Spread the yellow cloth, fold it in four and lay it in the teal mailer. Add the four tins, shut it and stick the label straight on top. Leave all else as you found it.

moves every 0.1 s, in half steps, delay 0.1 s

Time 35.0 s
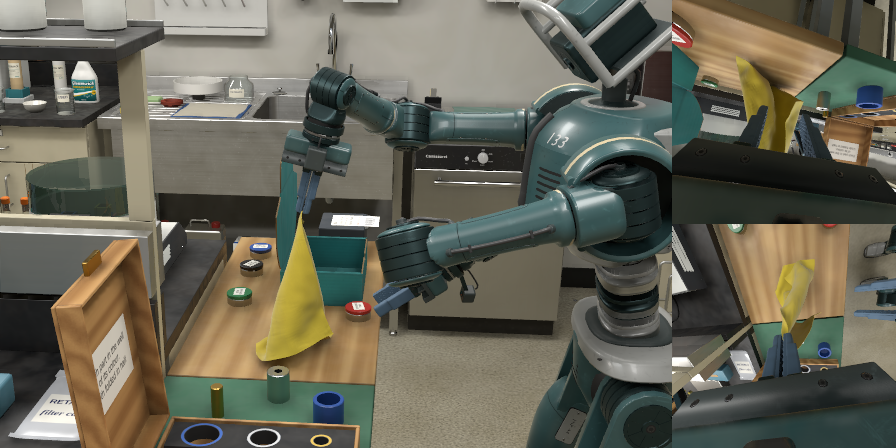C519 R485617605477597502597523498002e533592664 L516659602418557500500500400044e525610538

L461528476501482489500
R500500500 L453536471500478487500
L454536473500480487500
L455528476501482489500
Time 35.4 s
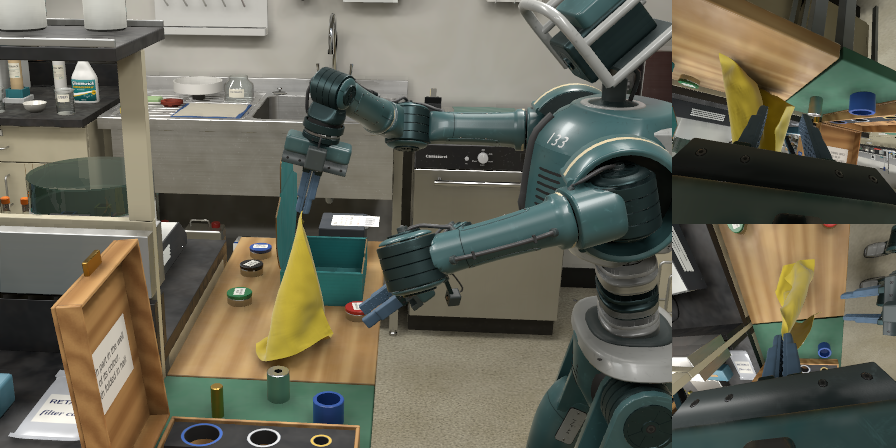C519 R485617605477597502597523498002e533592664 L509664598422562492511500401044e526612534

L458520480502486493500e500496487
L460510485
L462502491
L462500493
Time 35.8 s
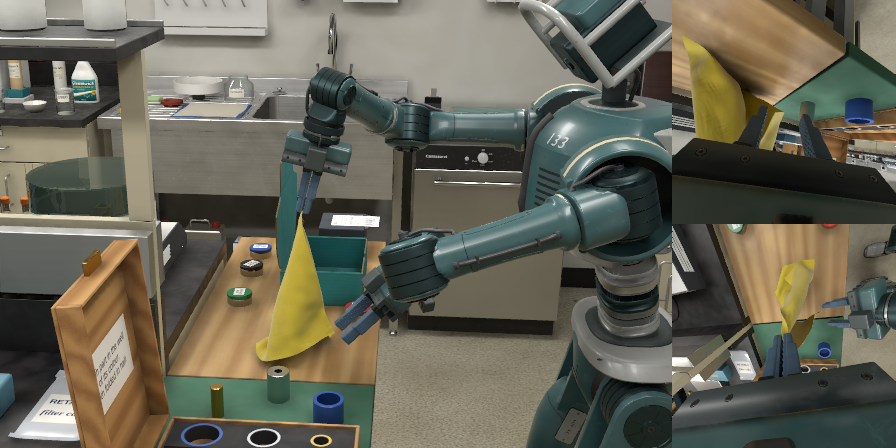C519 R485617605477597502597523498002e533592664 L499669593427567485521500402044e526612530

L467500494
L480498496
L493498498499500498500
L500500500
